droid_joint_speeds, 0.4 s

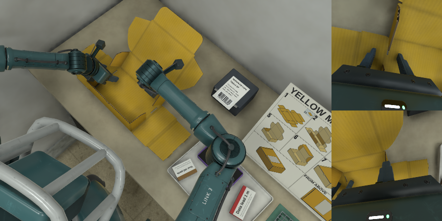R joints 84 6 -88 77 -115 89 -92, 540 15 99, 32 -9 -94, -30 -96 -1, 0. L joints 97 51 -123 99 68 -36 42, 549 250 18, 48 -16 -86, -33 -95 0, 60. Torso joints 400. Base. Camera 63 -200 1072, 39 17 -91, 46 -89 3

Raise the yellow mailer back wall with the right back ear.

[-0.04, 0.01, -0.10, 0.35, -0.15, 0.05, 0.35, 1.00, 0.05, 0.02, 0.02, 0.03, 0.08, -0.04, -0.07, 0.82, 0.000, 0.000, 0.000, 0.000]
